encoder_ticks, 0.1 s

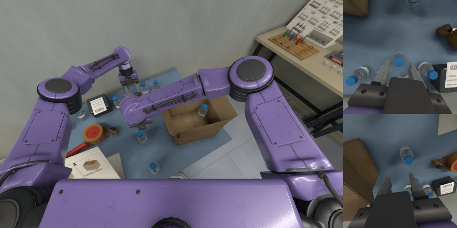R joints 101 -6 70 96 -72 -79 -71, 386 135 194, 21 5 -98, -27 96 -1, 49. L joints 88 20 66 43 -34 -101 -114, 613 224 155, -23 -7 -97, -28 96 0, 49. Torso joints 839. Base. Head 0 60. Camera 117 0 758, 50 0 -87, 0 -100 0
3194,1984,2842,3135,1231,1145,1245,49,3047,2279,2803,2534,1666,902,746,49,839,0,0,2048,2048,2732

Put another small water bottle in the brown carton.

3130,1900,2815,3049,1198,1169,1250,49,3047,2279,2803,2535,1666,902,747,49,839,0,0,2048,2048,2732
